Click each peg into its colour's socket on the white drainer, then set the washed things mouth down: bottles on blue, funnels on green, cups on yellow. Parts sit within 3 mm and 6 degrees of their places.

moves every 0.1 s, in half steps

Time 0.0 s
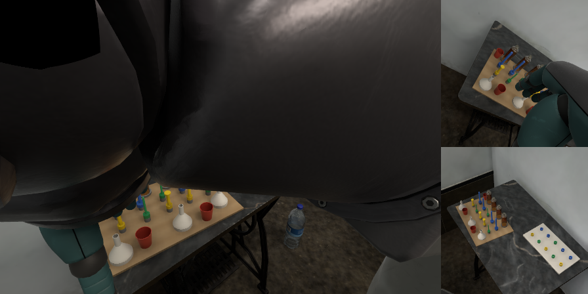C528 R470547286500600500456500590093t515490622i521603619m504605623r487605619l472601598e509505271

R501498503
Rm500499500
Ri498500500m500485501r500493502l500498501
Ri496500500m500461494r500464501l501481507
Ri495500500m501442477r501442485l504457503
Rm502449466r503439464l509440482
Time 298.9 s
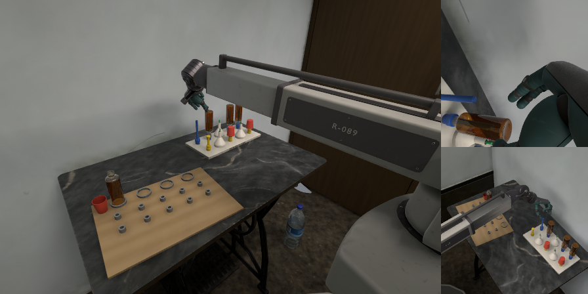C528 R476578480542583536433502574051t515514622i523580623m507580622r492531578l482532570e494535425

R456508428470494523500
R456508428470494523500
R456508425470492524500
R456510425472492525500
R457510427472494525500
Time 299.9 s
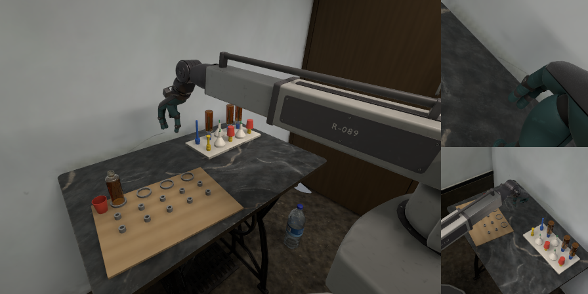C528 R450583438500599490422507563051t515514622i523580623m507580622r492531578l482532570e493533412

R456512428469494525500
R456512428469494525500
R455512427470494523500
R456512425470492523500
R456512428472492525500
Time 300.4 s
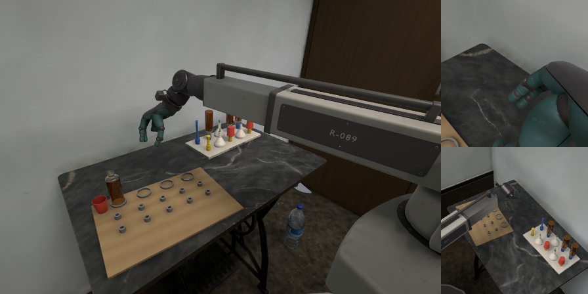C528 R438585417481591463417505556051t515514622i523580623m507580622r492531578l482532570e492540406

R456514428472494525500
R458514429470494523500
R461512436471494522500
R466510446476496518500
R474510459484498513500
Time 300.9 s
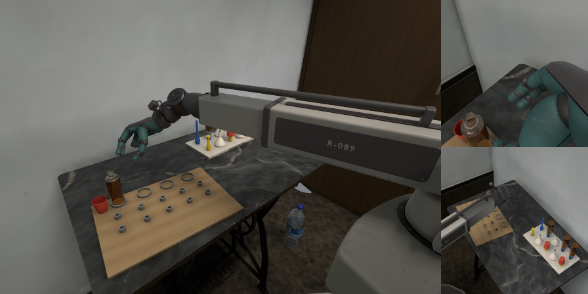C528 R426588398467575442414501551051t515514622i523580623m507580622r492531578l482532570e488551400

R487506477490498508500
hold
hold
hold
R495532489
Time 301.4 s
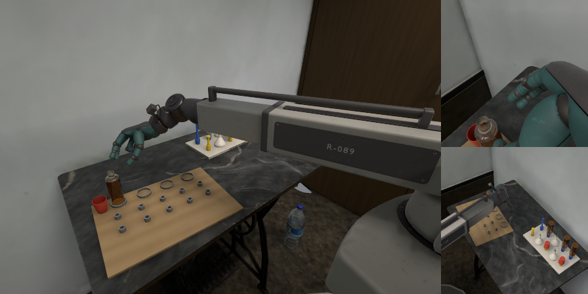C528 R424588395465571439413500550051t515514622i523580623m507580622r492531578l482532570e487553399

R488566478
R484580470
R485580468t500501500i500498500m500499500
R488566475i501500500m500501500
R490552482t501504500i500498500m500498500r500500498
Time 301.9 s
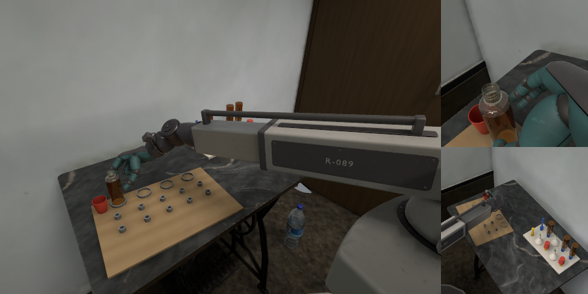C528 R420608388465571439413500550050t515515622i523579623m507580622r492531578l482532570e484570393

R491538485t501500500i500499500m500499500r500500499
R494526487t500499500m499500500
R499512494t500504500i500497500m500498500r500500499l500500499
R500504500t499500500i500499500m500499500r499500500l500500501
Rm500500501l500500501
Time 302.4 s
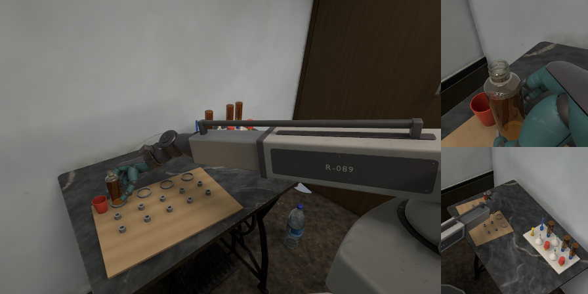C528 R419614385465571439413500550046t515517622i524577623m506578622r491531578l482532570e483575391

Rt500504500i500497500m500498500r500500498l501500500
Rt501500500i500499500m500499500r500500499l500500501
Rt500503500i500496500m500496500r501500500
Rt500504500i500495500m500495500r500500501
Rt500504500i500495500
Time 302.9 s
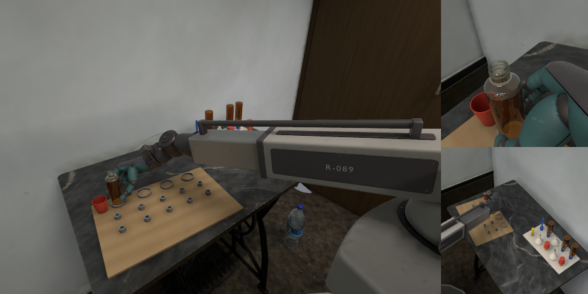C528 R419614385465571439413500550037t515521622i524572623m506574623r492531578l481532571e483575391

Rt500504500i500495500m500495500
Rt500504500i500495500m500495500r500500499
Rt500499500i500499500m500495500
Rt500503499i500498499m500499499l501500500
Rt501509498i500496499m500498499r500499497l501500498
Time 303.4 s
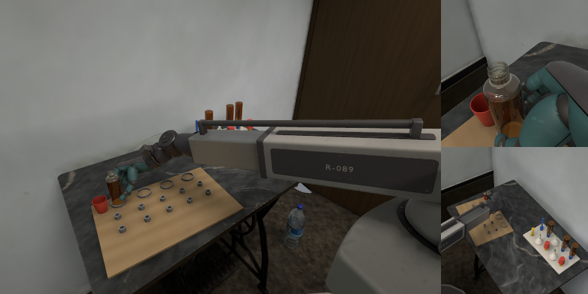C528 R419614385465571439413500550034t515521622i524569623m506570623r491532578l482532571e482575391

Rt501514497i499494499m500496498r500499496l502499496
Rt501512497r500499496
Ri499494499m500494498r500499496l502500496
Rr500499496l502500496
Rr500499496l501499496
Rr500499496l501499496
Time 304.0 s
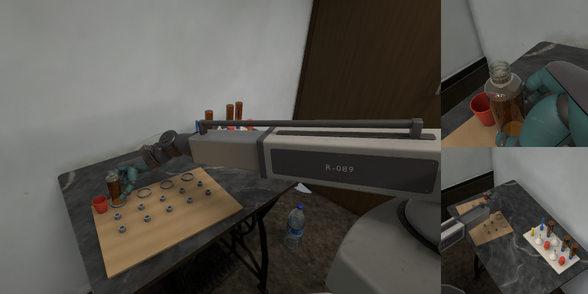C528 R419614385465571439413500550032t515523622i524568623m507570622r492530572l483530563e483575391

Rr500499496l501499496
R502496501r500499496
R502476501r500499496l500500498
R502454504r500499496
R503432509504500498500
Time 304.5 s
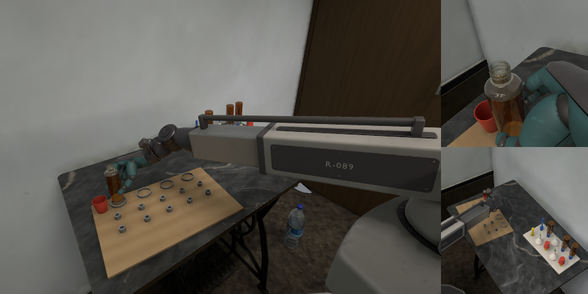C528 R419607385465571439413500550032t515523622i524568623m507570622r492528567l483530558e483571391

R506426516509502494500r500500497l501501499
R513452528518502488500
R519486541525504483500
R521504548530504479500
R521508548530504479500m499495499r499501498
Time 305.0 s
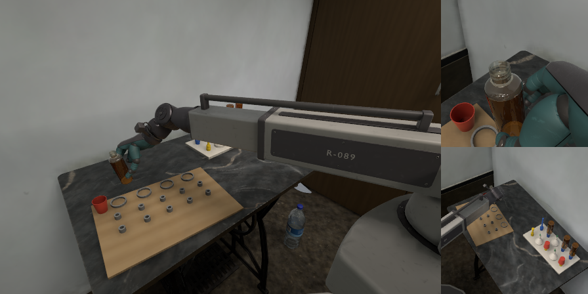C528 R423600395475587456415502553032t515523622i524568623m507570622r492528565l483531557e483556391

R521510545529504478500
R521510545530504477500
R521510548531504478500
R520512546531504478500
R520512546531504478500
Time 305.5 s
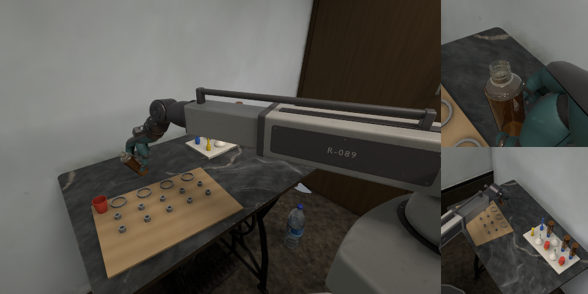C528 R429604408493598483418504557032t515523622i524568623m506570623r492529565l483531557e480552391

R521512545531502478500
R521512545531502478500
R521512545530504479500
R520512546531504478500
R520514546531504478500
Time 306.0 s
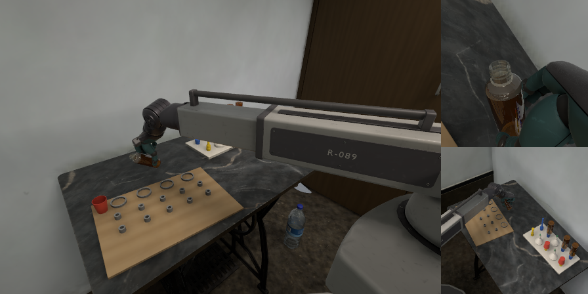C528 R436607421513598511420504560032t515523622i524568623m506570623r492529565l483531557e476553389

R521516545531504478500
R521516545531504478500
R518516545531504478500
R520516546531504478500
R521516545529502478500
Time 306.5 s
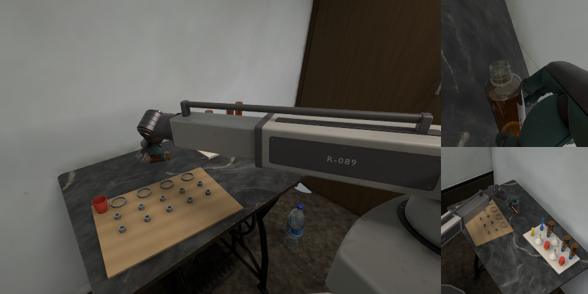C528 R442611434533587537423502564032t515523622i524568623m506570623r492529565l483531557e471560388

R521516545529502478500
R517516540527504482500
R514516530522504485500
R511520524515502488500
R508528517510500492500
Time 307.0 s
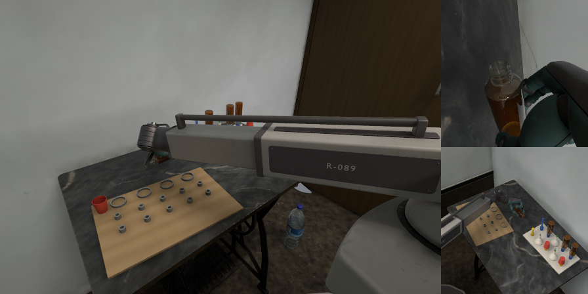C528 R446615443546573551425501566032t515523622i524568623m506570623r492529565l483531557e468570389

R505528511508500496500
R502522504t500508498i500496499m500496499
R502514501t500503500i500499500m500499500r500500499l500501500
Rt500499500i500501500m500501500r500500501l499500500
Rr499500500l500499500
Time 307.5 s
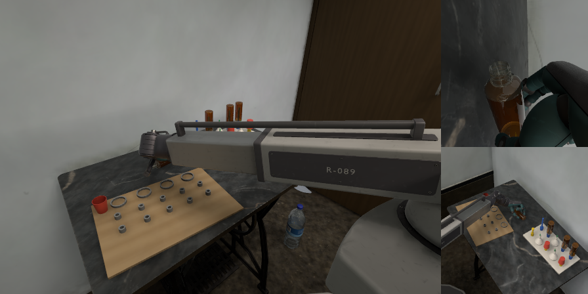C528 R446619444547571553425500566034t515521622i524570623m506571623r492529565l482531557e467575389

Rt500499500i500501500m500501500r499500500l501500500
Ri500501500m500501500r500500499l501500500
Rt500497500i500503500m500503500
Rt500494500i500508500m500507500r500500503l500500502
Rt500494500i500508500m500507500r500500505l500500508
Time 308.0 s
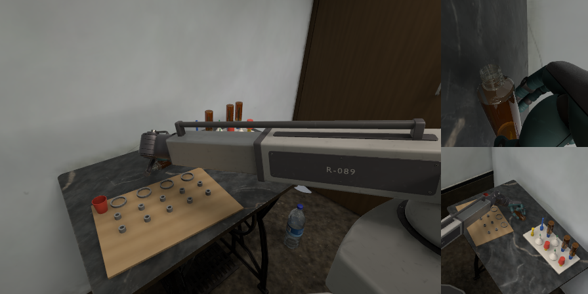C528 R446619444547571553425500566044t515517622i524575623m506576623r492529567l483531557e467575389

Rt500497500i500506500m500505500r500502509l500500506
Ri500503500l500501509
Rr500502506
Rr499501504l500502507
Rl500501502
Rl500501502
